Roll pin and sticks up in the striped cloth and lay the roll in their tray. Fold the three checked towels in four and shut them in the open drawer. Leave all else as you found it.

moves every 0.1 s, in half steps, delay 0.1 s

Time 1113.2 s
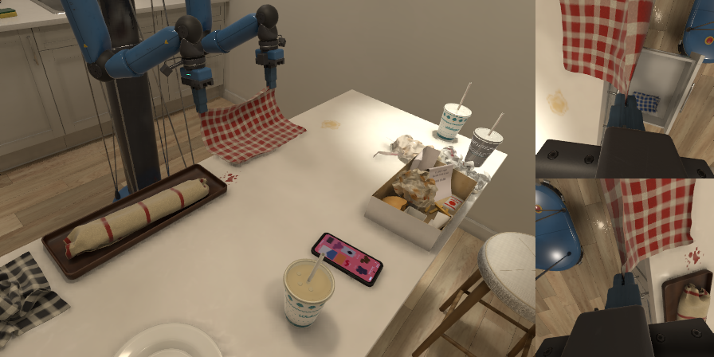C538 R458632493515598485570479432002e379612516 L512632549516598485429522567003e443613595

R494500506
hold
L500500500
hold
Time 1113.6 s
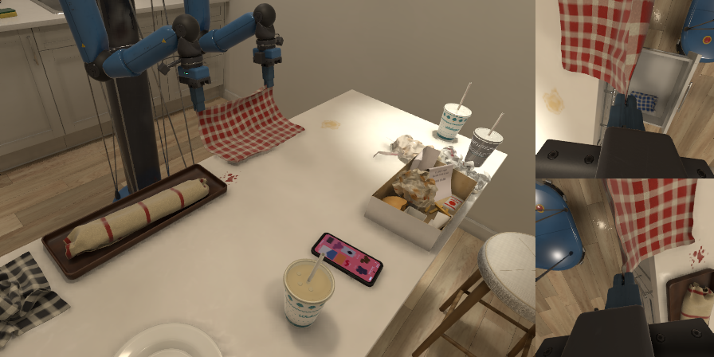C538 R457632494515598485571479432002e378612516 L511632550516598485429522567003e442613596

hold
hold
R498498500
R496498500
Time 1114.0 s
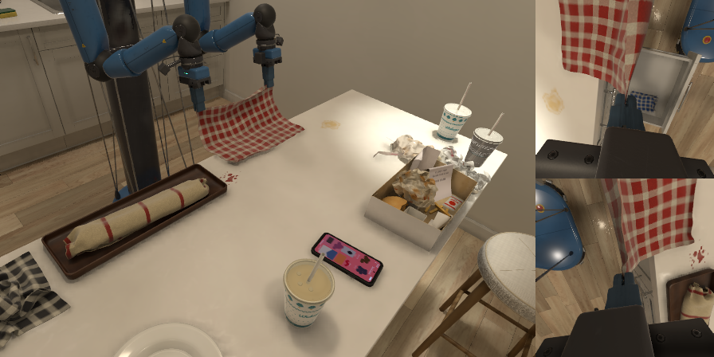C538 R457632494515598485571479432002e378612516 L511633550515598485429522567003e442613596

R498500500
hold
hold
hold
